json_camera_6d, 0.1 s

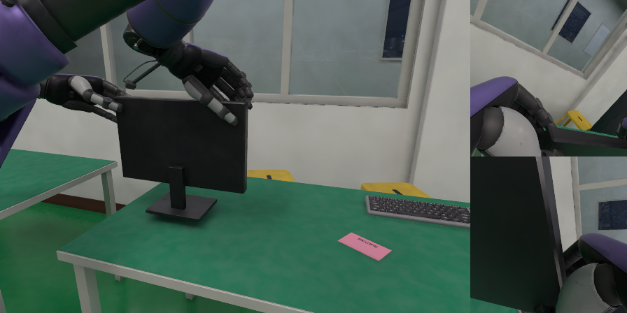R -3 -122 928, 67 74 0, 29 -27 92, 29, tips 28 55 217, 37 110 219, 7 110 219, -22 110 212, -48 109 191. L -384 -176 1044, 87 46 -16, -32 27 -91, 29, tips 25 -54 217, 36 -109 219, 7 -110 219, -22 -110 213, -49 -109 191. Camera 1264, 0 -96 -29
{"right": {"position": [-0.003, -0.122, 0.928], "rotation": [-0.678, 0.616, 0.402, 0.294, -0.274, 0.916], "gripper": 0.029, "thumb": [0.028, 0.055, 0.217], "index": [0.037, 0.110, 0.219], "middle": [0.007, 0.110, 0.219], "ring": [-0.022, 0.110, 0.212], "little": [-0.048, 0.109, 0.191]}, "left": {"position": [-0.384, -0.176, 1.044], "rotation": [0.375, -0.843, -0.385, -0.315, 0.274, -0.909], "gripper": 0.029, "thumb": [0.025, -0.054, 0.217], "index": [0.036, -0.109, 0.219], "middle": [0.007, -0.110, 0.219], "ring": [-0.022, -0.110, 0.213], "little": [-0.049, -0.109, 0.191]}}

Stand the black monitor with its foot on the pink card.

{"right": {"position": [0.036, -0.124, 0.911], "rotation": [-0.673, 0.612, 0.414, 0.311, -0.273, 0.910], "gripper": 0.014, "thumb": [0.030, 0.087, 0.206], "index": [0.036, 0.093, 0.214], "middle": [0.008, 0.099, 0.215], "ring": [-0.022, 0.107, 0.211], "little": [-0.048, 0.110, 0.191]}, "left": {"position": [-0.344, -0.174, 1.029], "rotation": [0.370, -0.846, -0.384, -0.312, 0.276, -0.909], "gripper": 0.014, "thumb": [0.030, -0.086, 0.207], "index": [0.036, -0.092, 0.214], "middle": [0.007, -0.100, 0.215], "ring": [-0.021, -0.106, 0.212], "little": [-0.048, -0.109, 0.191]}}
